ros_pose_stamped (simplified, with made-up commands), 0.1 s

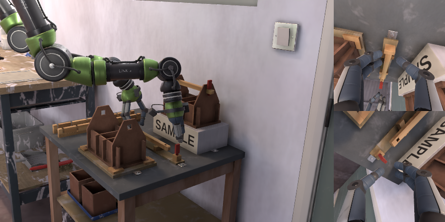R 557 -439 105, 40 21 -89, 50 77 40, 22, tips 0 -20 146, 12 19 147, -12 19 146. L 555 -172 67, 0 -36 -93, 99 10 -4, 31, tips 0 24 145, 12 -24 147, -12 -23 147. Base. Camera -183 -1322 553, 58 75 -30, 80 -60 3
right_pose: {position: {x: 0.5567, y: -0.4388, z: 0.1053}, orientation: {x: 0.300, y: 0.926, z: 0.164, w: 0.162}}
right_gripper: {position: 0.0217}
right_thumb: {thumb_x: 0.0000, thumb_y: -0.0198, thumb_z: 0.1458}
right_index: {index_x: 0.0115, index_y: 0.0189, index_z: 0.1466}
right_middle: {middle_x: -0.0115, middle_y: 0.0191, middle_z: 0.1462}
left_pose: {position: {x: 0.5550, y: -0.1720, z: 0.0674}, orientation: {x: 0.656, y: 0.732, z: -0.138, w: 0.122}}
left_gripper: {position: 0.0306}
left_thumb: {thumb_x: 0.0000, thumb_y: 0.0243, thumb_z: 0.1453}
left_index: {index_x: 0.0115, index_y: -0.0235, index_z: 0.1466}
left_middle: {middle_x: -0.0115, middle_y: -0.0232, middle_z: 0.1468}
base: {forward: 0.0000, left: 0.0000, turn_left: 0.000}

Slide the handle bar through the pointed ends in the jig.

right_pose: {position: {x: 0.5568, y: -0.4389, z: 0.1053}, orientation: {x: 0.300, y: 0.926, z: 0.165, w: 0.161}}
right_gripper: {position: 0.0218}
right_thumb: {thumb_x: 0.0000, thumb_y: -0.0197, thumb_z: 0.1459}
right_index: {index_x: 0.0115, index_y: 0.0192, index_z: 0.1466}
right_middle: {middle_x: -0.0115, middle_y: 0.0183, middle_z: 0.1461}
left_pose: {position: {x: 0.5548, y: -0.1711, z: 0.0463}, orientation: {x: 0.656, y: 0.732, z: -0.138, w: 0.122}}
left_gripper: {position: 0.0215}
left_thumb: {thumb_x: 0.0000, thumb_y: 0.0193, thumb_z: 0.1453}
left_index: {index_x: 0.0115, index_y: -0.0185, index_z: 0.1466}
left_middle: {middle_x: -0.0115, middle_y: -0.0182, middle_z: 0.1468}
base: {forward: 0.0000, left: 0.0001, turn_left: 0.000}
